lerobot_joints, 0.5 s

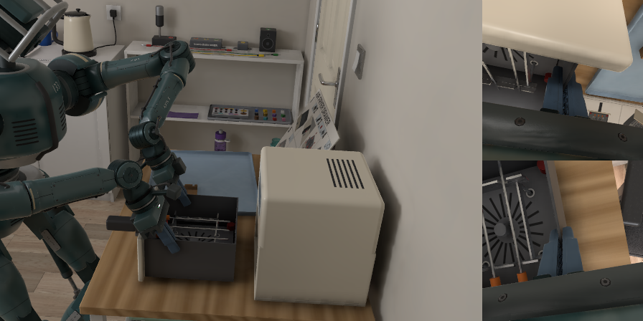R joints 86 33 -89 96 -114 65 -137, 571 -82 881, 46 21 -86, 41 -91 0, 3. L joints 111 22 -119 110 73 -75 115, 489 108 880, 45 20 -87, -41 91 0, 3. Torso joints 314. Base. Camera 1090 -911 1587, -36 82 -44, 90 43 5
{"right_j1.pos": 85.9, "right_j2.pos": 33.4, "right_j3.pos": -89.4, "right_j4.pos": 96.0, "right_j5.pos": -113.6, "right_j6.pos": 65.3, "right_j7.pos": -137.0, "right_grip.pos": 3, "left_j1.pos": 111.2, "left_j2.pos": 22.4, "left_j3.pos": -119.1, "left_j4.pos": 110.2, "left_j5.pos": 72.6, "left_j6.pos": -74.8, "left_j7.pos": 114.7, "left_grip.pos": 3, "t1.pos": 313.8, "forward.pos": 0.0, "left.pos": 0.0, "turn_left.pos": 0.0}

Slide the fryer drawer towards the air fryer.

{"right_j1.pos": 86.0, "right_j2.pos": 30.0, "right_j3.pos": -88.2, "right_j4.pos": 83.9, "right_j5.pos": -109.5, "right_j6.pos": 62.8, "right_j7.pos": -146.7, "right_grip.pos": 0, "left_j1.pos": 109.8, "left_j2.pos": 19.4, "left_j3.pos": -119.1, "left_j4.pos": 99.5, "left_j5.pos": 74.2, "left_j6.pos": -72.0, "left_j7.pos": 107.7, "left_grip.pos": 0, "t1.pos": 313.7, "forward.pos": 0.0, "left.pos": 0.0, "turn_left.pos": 0.0}
